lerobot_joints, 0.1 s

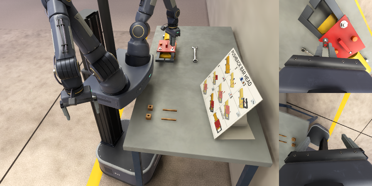R joints 26 -27 -35 126 -29 61 0, 97 -451 1075, 0 0 -100, -76 -65 0, 110. L joints 14 12 -53 128 5 26 167, 182 458 943, 1 0 -100, -83 56 -1, 18. Torso joints 592. Base. Camera 613 -903 1712, -36 67 -65, 90 42 -7
{"right_j1.pos": 25.9, "right_j2.pos": -27.1, "right_j3.pos": -35.5, "right_j4.pos": 126.0, "right_j5.pos": -28.8, "right_j6.pos": 61.1, "right_j7.pos": -0.3, "right_grip.pos": 100, "left_j1.pos": 14.1, "left_j2.pos": 12.3, "left_j3.pos": -53.4, "left_j4.pos": 128.3, "left_j5.pos": 4.8, "left_j6.pos": 25.9, "left_j7.pos": 166.6, "left_grip.pos": 16, "t1.pos": 591.8, "forward.pos": 0.0, "left.pos": 0.0, "turn_left.pos": 0.0}

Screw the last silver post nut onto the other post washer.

{"right_j1.pos": 25.9, "right_j2.pos": -27.1, "right_j3.pos": -35.5, "right_j4.pos": 126.0, "right_j5.pos": -28.8, "right_j6.pos": 61.1, "right_j7.pos": -0.4, "right_grip.pos": 100, "left_j1.pos": 15.8, "left_j2.pos": 14.3, "left_j3.pos": -52.3, "left_j4.pos": 128.6, "left_j5.pos": 7.7, "left_j6.pos": 24.0, "left_j7.pos": 164.1, "left_grip.pos": 0, "t1.pos": 591.6, "forward.pos": 0.0, "left.pos": 0.0, "turn_left.pos": 0.0}
